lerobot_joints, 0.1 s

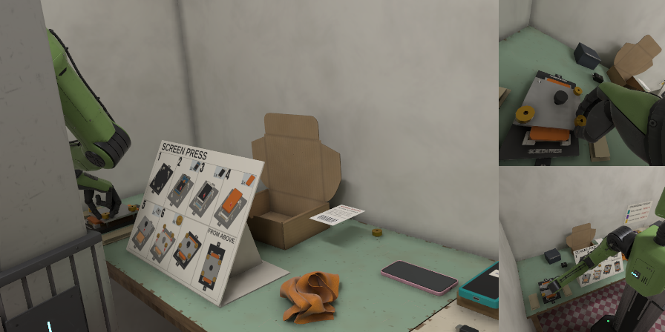R joints -6 32 90 -107 124, 297 -462 52, -2 -3 -100, -61 -79 3, 18, tips 14 31 124, 24 64 126, 6 64 125, -10 41 57. Torso joints 805. Base. Camera -927 370 528, 61 -75 -26, -79 -60 -10
{"j1.pos": -5.7, "j2.pos": 31.7, "j3.pos": 89.7, "j4.pos": -107.1, "j5.pos": 124.3, "grip.pos": 19, "thumb_x.pos": 14.0, "thumb_y.pos": 30.8, "thumb_z.pos": 123.7, "index_x.pos": 23.6, "index_y.pos": 63.8, "index_z.pos": 125.5, "middle_x.pos": 6.1, "middle_y.pos": 64.3, "middle_z.pos": 124.8, "ring_x.pos": -9.8, "ring_y.pos": 41.4, "ring_z.pos": 57.3, "t1.pos": 804.9, "forward.pos": 0.0, "left.pos": 0.0, "turn_left.pos": 0.0}

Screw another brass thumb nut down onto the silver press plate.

{"j1.pos": -16.1, "j2.pos": 36.0, "j3.pos": 98.9, "j4.pos": -92.0, "j5.pos": 108.0, "grip.pos": 21, "thumb_x.pos": 14.0, "thumb_y.pos": 27.8, "thumb_z.pos": 123.8, "index_x.pos": 23.6, "index_y.pos": 64.8, "index_z.pos": 124.5, "middle_x.pos": 6.1, "middle_y.pos": 64.3, "middle_z.pos": 123.8, "ring_x.pos": -9.8, "ring_y.pos": 41.0, "ring_z.pos": 58.9, "t1.pos": 804.9, "forward.pos": 0.1, "left.pos": 0.0, "turn_left.pos": 0.0}
